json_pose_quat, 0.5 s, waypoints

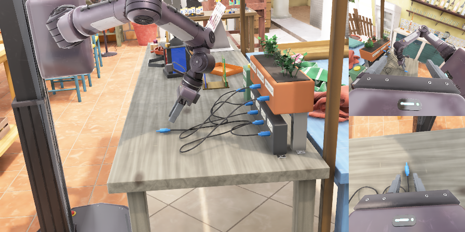R 370 -270 857, -52 10 -85, 19 98 0, 34. L 449 79 1235, -6 -98 -19, -98 2 18, 110. Base. Camera 147 -1510 1342, 17 92 -36, 97 -21 -8
{"right": {"position": [0.370, -0.270, 0.857], "rotation": [0.274, -0.093, -0.957, -0.025], "gripper": 0.034}, "left": {"position": [0.449, 0.079, 1.235], "rotation": [0.501, 0.581, -0.509, 0.390], "gripper": 0.110}, "base": [0.000, 0.000, 0.000]}

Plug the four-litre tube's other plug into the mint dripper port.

{"right": {"position": [0.344, -0.264, 0.816], "rotation": [0.275, -0.097, -0.956, -0.025]}}
